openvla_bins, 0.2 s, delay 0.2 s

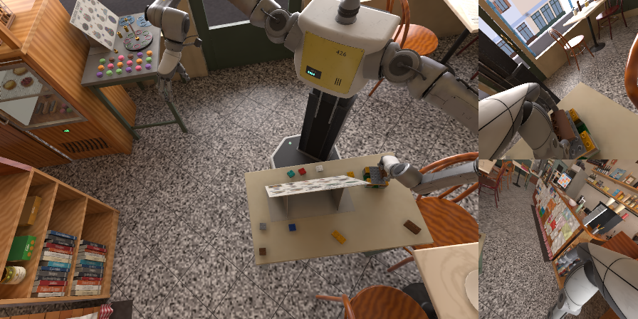R -238 -280 980, 11 46 88, -58 75 -32, 104, tips 9 -10 133, 25 112 135, 6 113 135, -11 113 131. L 702 58 1202, 11 46 88, -8 89 -45, 38, tips 13 -14 131, 17 -88 132, 7 -48 68, -11 -46 60. Base. Camera 1268, -11 -45 -88

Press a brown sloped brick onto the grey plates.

128 128 128 128 128 128 255 128 128 128 128 128 128 128 128 128 128 128 128 129 131 133 128 128 128 57 129 128 127 128 128 128 128 128 128 128 128 128 128 128 128
